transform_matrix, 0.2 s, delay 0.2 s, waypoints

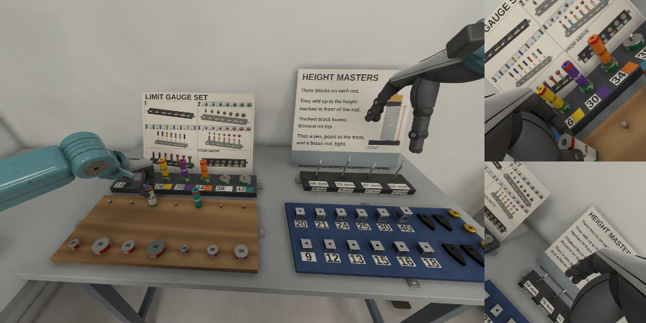R 480 -291 303, 0 0 -100, 100 0 0, 96, tips 15 -12 123, 21 106 124, 4 106 125. L 594 250 61, 0 0 -100, -100 10 0, 7, tips 15 -30 124, 16 -60 125, 7 -43 72. Base. Camera 174 -4 462, 81 -4 -59, -5 -100 0
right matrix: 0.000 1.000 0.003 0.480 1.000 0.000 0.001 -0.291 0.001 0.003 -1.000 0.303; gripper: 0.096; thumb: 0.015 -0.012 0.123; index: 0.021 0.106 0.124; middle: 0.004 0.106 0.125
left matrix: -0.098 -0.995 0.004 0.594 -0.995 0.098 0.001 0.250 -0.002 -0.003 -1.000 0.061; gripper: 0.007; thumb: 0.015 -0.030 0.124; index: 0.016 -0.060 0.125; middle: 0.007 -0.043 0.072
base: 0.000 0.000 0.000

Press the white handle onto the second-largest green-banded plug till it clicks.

right matrix: 0.000 1.000 0.000 0.480 1.000 0.000 0.000 -0.291 0.000 0.000 -1.000 0.304
left matrix: -0.098 -0.995 0.004 0.596 -0.995 0.098 0.001 0.244 -0.002 -0.004 -1.000 0.079; gripper: 0.000; thumb: 0.016 -0.044 0.120; index: 0.017 -0.049 0.121; middle: 0.007 -0.043 0.068
base: -0.001 0.000 0.000
